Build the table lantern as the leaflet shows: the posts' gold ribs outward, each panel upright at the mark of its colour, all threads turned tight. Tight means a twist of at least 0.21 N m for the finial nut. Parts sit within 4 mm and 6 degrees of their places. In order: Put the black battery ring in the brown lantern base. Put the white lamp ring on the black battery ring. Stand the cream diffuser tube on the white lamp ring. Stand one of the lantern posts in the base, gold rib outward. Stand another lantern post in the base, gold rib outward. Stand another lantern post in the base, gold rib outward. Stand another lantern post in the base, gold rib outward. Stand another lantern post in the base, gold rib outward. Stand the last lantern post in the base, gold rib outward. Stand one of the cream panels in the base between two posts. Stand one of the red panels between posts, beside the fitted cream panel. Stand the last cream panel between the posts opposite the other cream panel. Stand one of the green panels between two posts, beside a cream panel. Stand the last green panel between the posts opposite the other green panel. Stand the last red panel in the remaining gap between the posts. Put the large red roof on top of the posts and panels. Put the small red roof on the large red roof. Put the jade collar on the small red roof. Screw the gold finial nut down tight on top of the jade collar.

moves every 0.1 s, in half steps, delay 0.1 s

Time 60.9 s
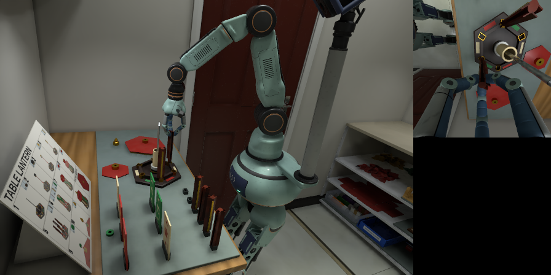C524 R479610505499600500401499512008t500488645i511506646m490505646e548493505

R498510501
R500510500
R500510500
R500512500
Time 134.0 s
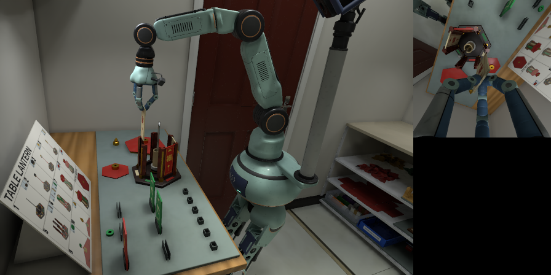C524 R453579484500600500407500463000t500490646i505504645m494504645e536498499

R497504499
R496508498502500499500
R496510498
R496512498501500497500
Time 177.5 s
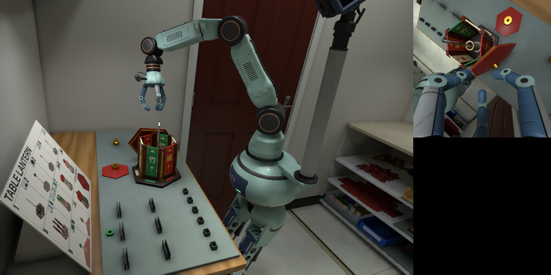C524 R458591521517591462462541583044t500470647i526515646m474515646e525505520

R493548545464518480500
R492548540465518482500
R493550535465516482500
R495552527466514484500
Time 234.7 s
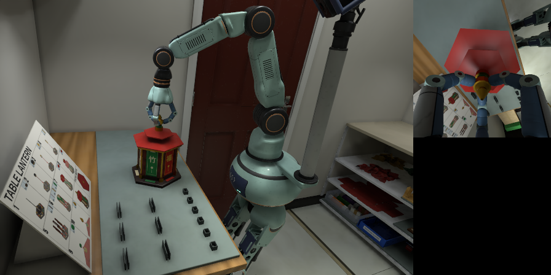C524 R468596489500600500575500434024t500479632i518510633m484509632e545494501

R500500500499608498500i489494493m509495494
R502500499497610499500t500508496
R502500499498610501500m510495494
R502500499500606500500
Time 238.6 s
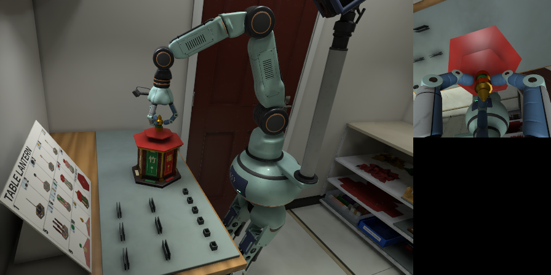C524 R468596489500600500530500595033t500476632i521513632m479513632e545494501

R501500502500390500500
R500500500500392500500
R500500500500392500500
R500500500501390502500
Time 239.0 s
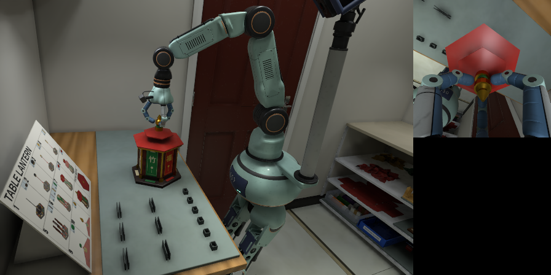C524 R468596489500600500450500587033t500476632i522512633m479513632e545494501

R500500500503392501500
R500500500502390499500
R500500500500394500500
R500500500500392500500
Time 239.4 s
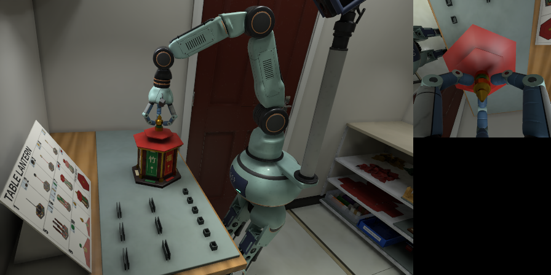C524 R468596489500600500402500522033t500476632i522512633m479513632e544494501

R500500500502394499500
R500500500503394501500
R500500500500392500500
R500500500500392500500
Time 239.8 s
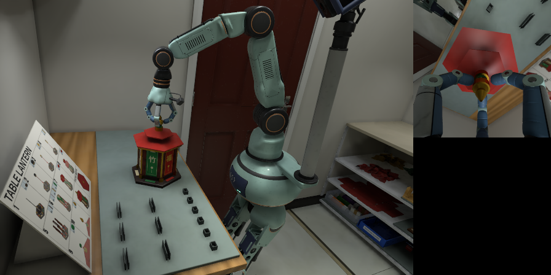C524 R468596489500600500418500442033t500476632i522512633m479513632e545494501

R500500500501394502500
R500500500501392502500
R500500500502392499500
R500500500502392499500
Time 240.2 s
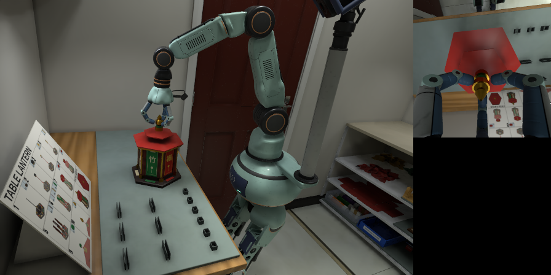C524 R468596489500600500487500401033t500476632i522512633m479513632e545494501

R500500500500392500500
R500500500501392502500
R500500500501392502500
R500500500500390500500
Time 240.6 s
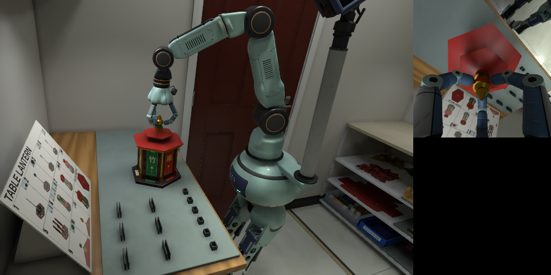C524 R468596489500600500564500423033t500476632i522512633m479513632e545494501

R500500500500398500500
R500500500501440502500
R500500500501480502500
hold
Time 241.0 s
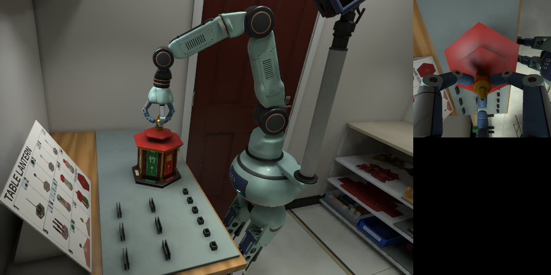C524 R468596489500600500598500481033t500476632i522512633m479513632e545494501

hold
Rt500505500i496498500m504497500
hold
Rt500504501i496498500
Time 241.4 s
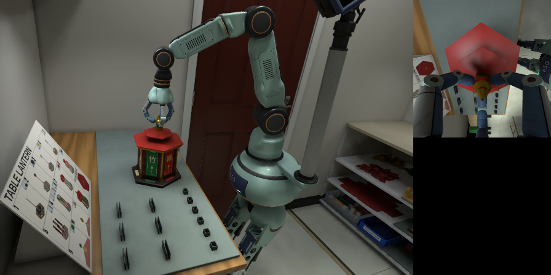C524 R468596489499600500599500483029t500478632i520512633m480512632e545494501

Rt500498500i500500499m504498500
Ri500500499m504498500
R500500500500508500500t500501499i496498498m502499499
R500500500499546498500t500505498i492496496m505497496
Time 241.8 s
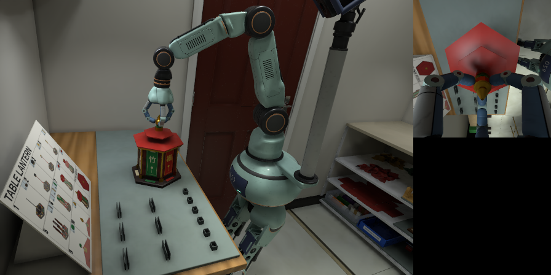C524 R468596489499600500598501482027t500477632i520511633m484510633e545494501

R500500500499586498500t500504498i494496497m504498497
R500500500500604500500t500504498i493497497m505497497
R500500500500606500500t500504498i492496496m506496496
R500500500499608498500t500505497i491496495
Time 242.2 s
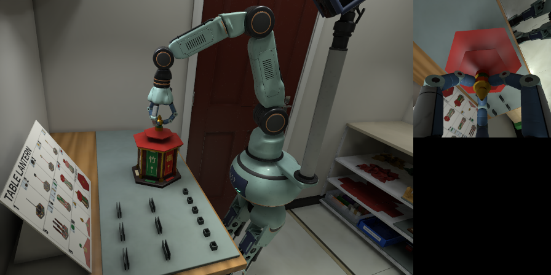C524 R468596489500600500567500426025t500479632i518510632m484510632e545494501

R500500500499610498500t500506497i491496495m508495495
R500500500500606500500t500507496i490495494m509495494
R502500499500608500500
R502500499498610501500i490495494
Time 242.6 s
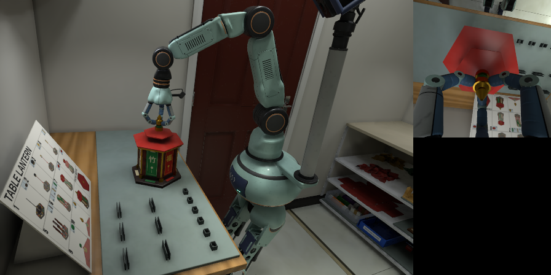C524 R467596489500600500491500400024t500479632i518510632m484509632e544494501

R502498499498608501500
R502498499499608498500
R501500497499610498500
R501500497500608500500
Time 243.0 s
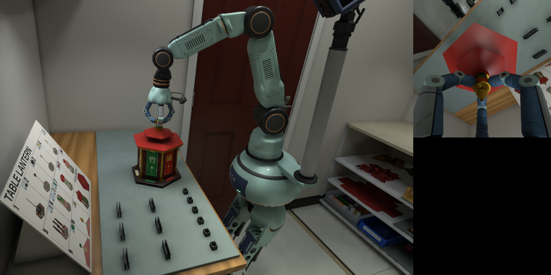C524 R467596490501600500421501439024t500479632i517510632m483509632e544494501

R501498497498608501500
R501500497498608501500
R501500497500610500500
R501498497500610500500
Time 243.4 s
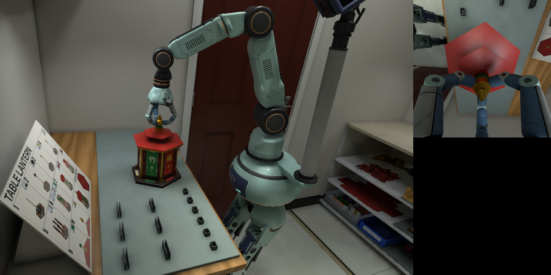C524 R468596490500600500402500518024t500479631i517510632m483509632e544494501

R501498497498606501500
R500500496498608501500
R500498496497610499500
R500498496499610498500
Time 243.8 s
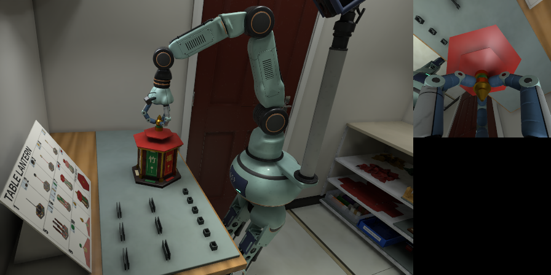C524 R468596490500600500446500584024t500480631i517511632m483510632e544494501

R498500497500608500500
R498500497500606500500
R499498498500610500500
R499498498500610500500
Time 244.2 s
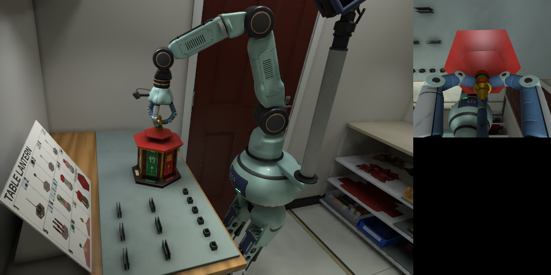C524 R468596490501600500526500597024t500480631i517511632m483510632e544494501

R498500497498608501500
R499500498498608501500
R499498498500600500500
R499498498500562500500
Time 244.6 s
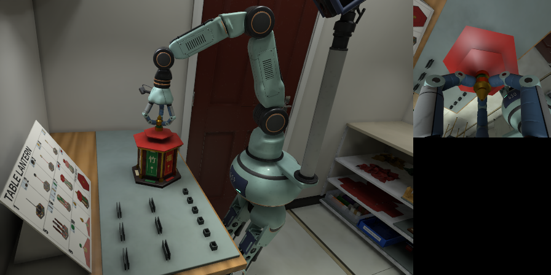C524 R468596489500600500588500547024t500480631i518511632m484510632e545494501

R499498498500522500500
hold
Rt500504498i493496495m506496496
Rt500503498i494497496m505497497
Rt500501499i498499499m502499499
Rt500499500i501500500m499500500
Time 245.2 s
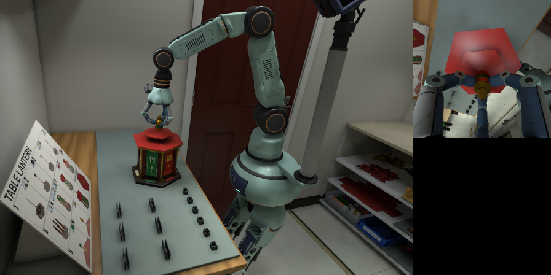C524 R468596489500600500595500530025t500479632i519511632m483510632e544494501

Rt500497500i502501500m497501500
R500500500500492500500t500497500i502501500m497501500
R500500500500452500500
R500500500500410500500
R500500500501392502500
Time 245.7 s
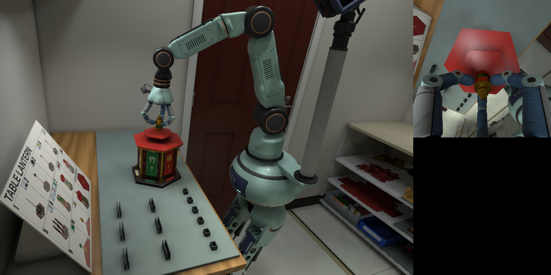C524 R468596489500600500584500554031t500476632i521513633m481511632e545494501

R500500500501390502500
R500500500502386499500t500499500m499501500
R500500500502388499500
R500502500500386500500t500499501m499501500
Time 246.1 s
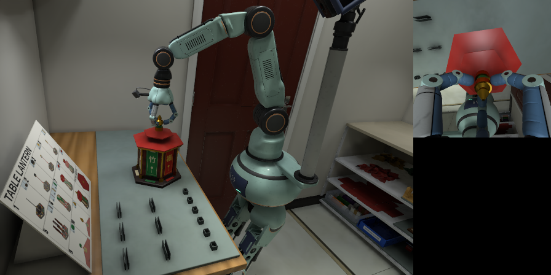C524 R468596489500600500515500599032t500476632i521513633m480512632e544494501

R500500500500388500500i501500500m499500500
R500500500501386502500
R500500500501390502500
R500500500500388500500
